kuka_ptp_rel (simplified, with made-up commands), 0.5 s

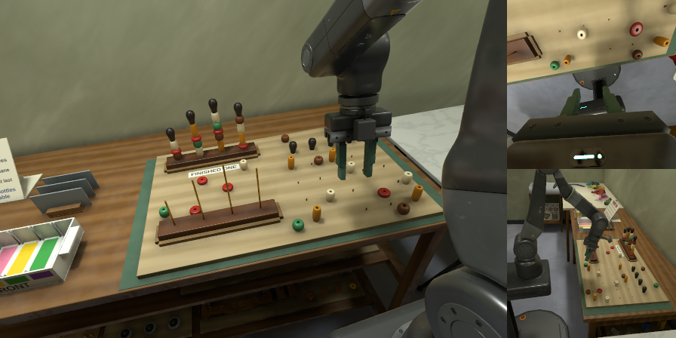R joints -2 26 104 4 65 11, 387 -41 170, -26 6 -96, -20 -98 -1, 42. Torso joints 472. Base. Camera 16 243 533, 77 -16 -61, -27 -96 -9

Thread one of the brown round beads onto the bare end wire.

PTP_REL {A1 13.65, A2 12.30, A3 -3.52, A4 -8.09, A5 2.41, A6 -16.06}
